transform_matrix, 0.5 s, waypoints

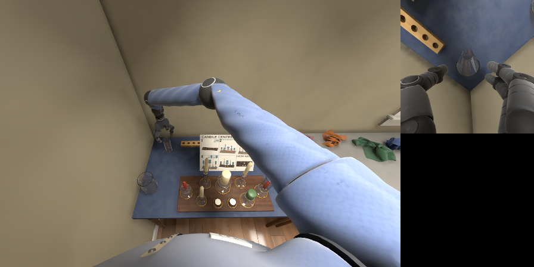R 841 268 191, 0 0 -100, -62 78 0, 85, tips 0 -55 176, 15 53 178, -15 53 178. Base. Camera 139 -1 984, 68 -1 -74, -1 -100 0
matrix: -0.783 -0.622 0.000 0.841 -0.622 0.783 0.002 0.268 -0.001 0.002 -1.000 0.191; gripper: 0.085; thumb: 0.000 -0.055 0.176; index: 0.015 0.053 0.178; middle: -0.015 0.053 0.178
base: 0.000 0.000 0.000

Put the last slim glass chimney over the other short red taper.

matrix: -0.783 -0.622 -0.003 0.842 -0.623 0.783 0.002 0.268 0.002 0.003 -1.000 0.139; gripper: 0.066; thumb: 0.000 -0.045 0.176; index: 0.015 0.043 0.178; middle: -0.015 0.043 0.178
